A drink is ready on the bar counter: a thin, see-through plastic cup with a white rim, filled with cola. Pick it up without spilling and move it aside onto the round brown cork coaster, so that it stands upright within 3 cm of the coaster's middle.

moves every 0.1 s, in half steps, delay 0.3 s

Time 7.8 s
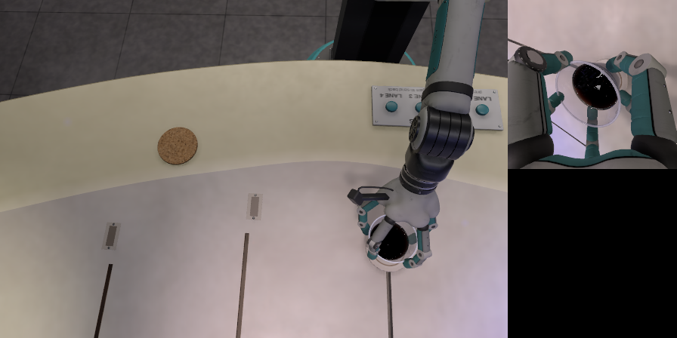C570 R552682281488587451573541555081t500446646i541487647m528537646r474536647l448483646e583618411

hold
R499496504500502500500
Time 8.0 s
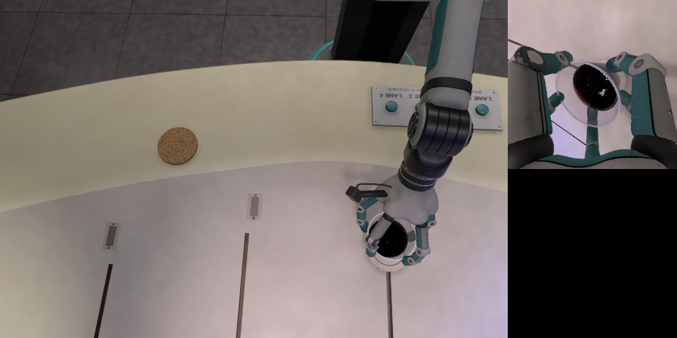C570 R551681282488587451573541555081t500446646i541487647m528537646r474536647l448483646e582617412

R496496506
R489494510
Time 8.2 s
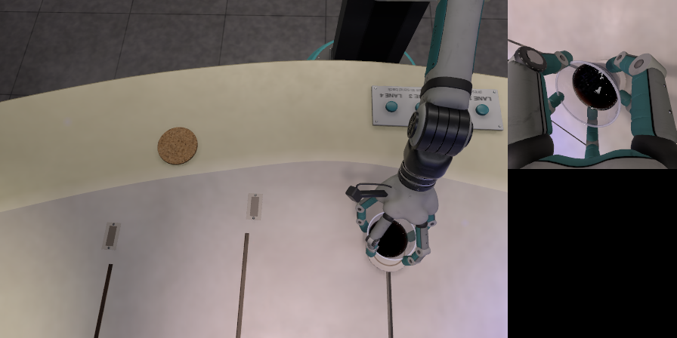C570 R551681282488587451573541555081t500446646i541487647m528537646r474536647l448483646e582617412

R479492514500502500500
R465490521500506500500
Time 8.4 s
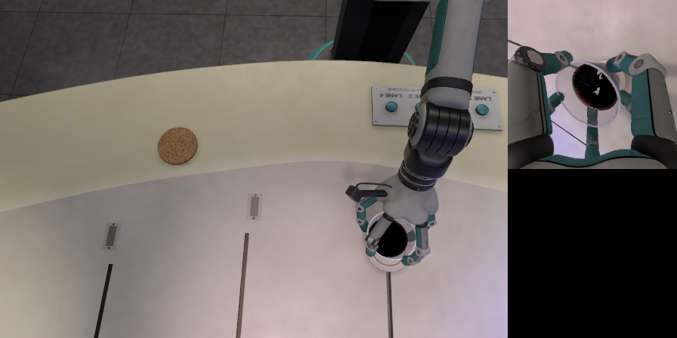C570 R551681283488587452574541554081t500446646i541487647m528537646r474536647l448483646e583617412

R450490528500508500500r503496499l504500500
R435488538500510500500
